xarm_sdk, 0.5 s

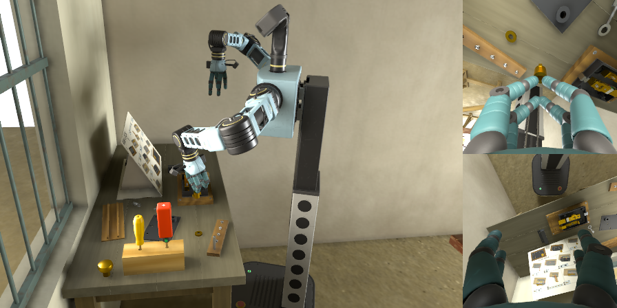R 325 -127 423, 0 0 -100, 0 100 0, 112, tips 19 -66 131, 19 66 131, -19 66 131, -19 -66 131. L 285 287 150, -19 -18 -96, 71 -70 -1, 4, tips 19 11 130, 19 -10 130, -19 -5 130, -19 5 130. Base. Camera -80 1470 830, 19 -90 -40, -98 -22 2
right.set_servo_cartesian([324.6, -126.8, 423.1, -179.9, -0.1, 180.0])
right.set_gripper_position(850)
right.move_thumb(18.6, -65.8, 131.2)
right.move_index(18.6, 65.7, 131.2)
right.move_middle(-18.6, 65.7, 131.2)
right.move_ring(-18.6, -65.7, 131.2)
left.set_servo_cartesian([285.3, 287.1, 149.7, -179.6, 15.3, 45.4])
left.set_gripper_position(31)
left.move_thumb(18.7, 10.5, 129.8)
left.move_index(18.6, -9.8, 129.9)
left.move_middle(-18.6, -5.3, 130.1)
left.move_ring(-18.6, 5.0, 129.8)
base.move(0.0, 0.0, 0.0)

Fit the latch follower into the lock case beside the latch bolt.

right.set_servo_cartesian([324.7, -127.2, 423.0, -180.0, -0.1, 180.0])
left.set_servo_cartesian([352.6, 177.5, 120.6, -180.1, 17.0, 27.0])
left.set_gripper_position(0)
left.move_thumb(18.7, -2.4, 123.8)
left.move_index(18.6, 11.2, 117.9)
left.move_middle(-18.6, 16.7, 117.1)
left.move_ring(-18.6, -16.9, 116.9)
